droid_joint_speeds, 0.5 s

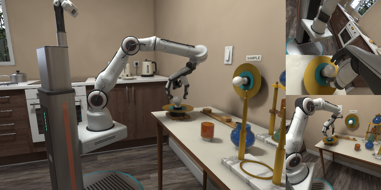R joints 37 28 75 -35 138 157, 479 -262 139, 2 -2 -100, -40 92 -3, 66, tips 18 22 176, 35 110 178, 9 110 177, -14 60 83, -31 58 75. Torso joints 332. Base. Camera -427 -929 366, 66 73 -19, 74 -68 -3

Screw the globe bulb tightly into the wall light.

[-0.04, -0.55, 0.38, 0.18, -0.48, 0.00, 0.42, 0.001, -0.002, 0.000, -0.001, 0.003, 0.000, 0.000, 0.003, 0.000, 0.000, -0.007, 0.014, 0.003, -0.006, 0.013, 0.000, 0.000, 0.000, 0.000]
